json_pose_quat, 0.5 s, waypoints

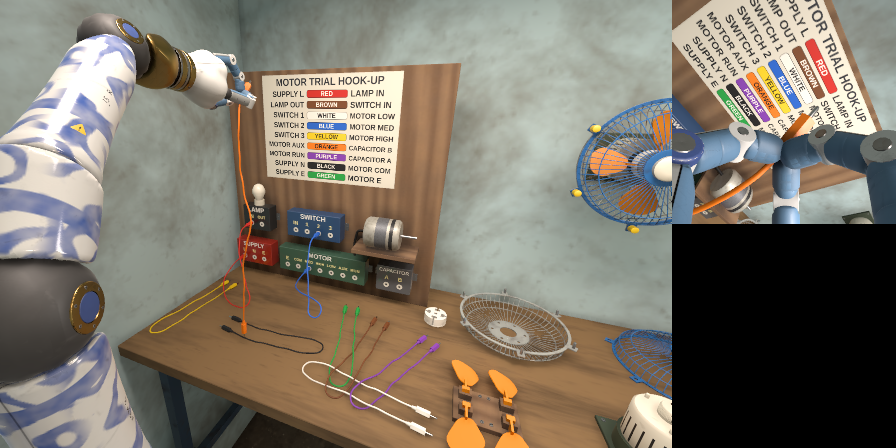R 476 115 593, 99 1 -13, 7 -86 51, 1, tips 0 -9 133, 5 3 130, -8 6 133. Base. Camera -66 -306 547, 88 35 -33, 37 -93 2
{"arm": {"position": [0.476, 0.115, 0.593], "rotation": [0.171, 0.723, 0.202, 0.638], "gripper": 0.001, "thumb": [0.000, -0.009, 0.133], "index": [0.005, 0.003, 0.130], "middle": [-0.008, 0.006, 0.133]}, "base": [0.000, 0.000, 0.000]}

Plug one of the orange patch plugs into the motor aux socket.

{"arm": {"position": [0.476, 0.115, 0.609], "rotation": [0.175, 0.712, 0.193, 0.652], "gripper": 0.000, "thumb": [0.000, -0.003, 0.129], "index": [0.000, 0.000, 0.127], "middle": [0.001, -0.001, 0.126]}}
